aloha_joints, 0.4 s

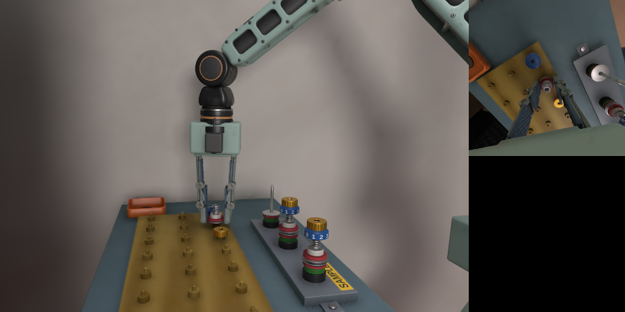R joints 44 35 13 93 -9 53 -103, 469 -301 894, 0 0 -100, -97 25 0, 33. Torso joints 304. Base. Camera 568 377 1125, -19 -97 -17, -98 20 1
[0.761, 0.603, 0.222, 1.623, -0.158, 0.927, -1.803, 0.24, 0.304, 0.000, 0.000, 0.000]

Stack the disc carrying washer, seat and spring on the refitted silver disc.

[0.779, 0.518, 0.235, 1.609, -0.136, 1.025, -1.823, 0.00, 0.304, 0.000, 0.000, 0.000]
